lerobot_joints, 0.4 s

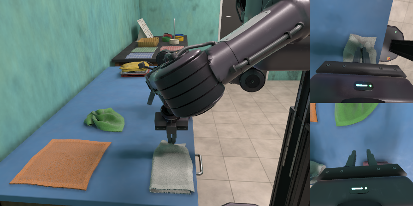R joints -7 -5 8 113 -4 -85 -8, 475 -248 865, 35 2 -94, 5 -100 -1, 32. L joints 63 29 -98 103 -57 -22 67, 364 -2 816, 1 -28 -96, -100 -5 0, 5. Torso joints 784. Base. Camera 324 715 1285, 12 -91 -41, -99 -12 -4
{"right_j1.pos": -7.4, "right_j2.pos": -5.4, "right_j3.pos": 8.0, "right_j4.pos": 113.5, "right_j5.pos": -3.9, "right_j6.pos": -85.5, "right_j7.pos": -8.4, "right_grip.pos": 29, "left_j1.pos": 63.1, "left_j2.pos": 29.2, "left_j3.pos": -97.7, "left_j4.pos": 102.6, "left_j5.pos": -56.9, "left_j6.pos": -21.9, "left_j7.pos": 66.5, "left_grip.pos": 5, "t1.pos": 784.0, "forward.pos": 0.0, "left.pos": 0.0, "turn_left.pos": 0.0}

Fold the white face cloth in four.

{"right_j1.pos": -7.3, "right_j2.pos": -5.4, "right_j3.pos": 8.0, "right_j4.pos": 113.4, "right_j5.pos": -3.9, "right_j6.pos": -85.5, "right_j7.pos": -8.4, "right_grip.pos": 29, "left_j1.pos": 63.4, "left_j2.pos": 40.0, "left_j3.pos": -95.6, "left_j4.pos": 110.6, "left_j5.pos": -53.4, "left_j6.pos": -18.3, "left_j7.pos": 62.1, "left_grip.pos": 6, "t1.pos": 784.0, "forward.pos": 0.0, "left.pos": -0.1, "turn_left.pos": 0.0}
